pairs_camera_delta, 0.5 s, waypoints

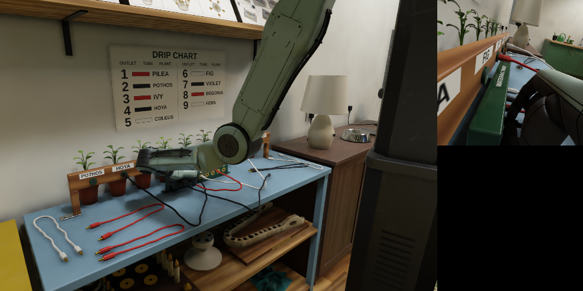R -137 158 1099, -3 71 71, 86 -35 38, 0, tips 21 42 129, 25 66 132, 8 54 76, -14 52 68. Base. Camera 1263, 1 -96 -28

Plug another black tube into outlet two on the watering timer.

position x=-2 y=-2 z=+0 rotation rx=+0.2 ry=+0.1 rz=+0.2 grip=+3 thumb thumb_x=+0 thumb_y=-3 thumb_z=+0 index index_x=+0 index_y=+3 index_z=+0 middle middle_x=+0 middle_y=+0 middle_z=-1 ring ring_x=+0 ring_y=+0 ring_z=+0 | base forward=+0 left=+0 turn_left=+0.0
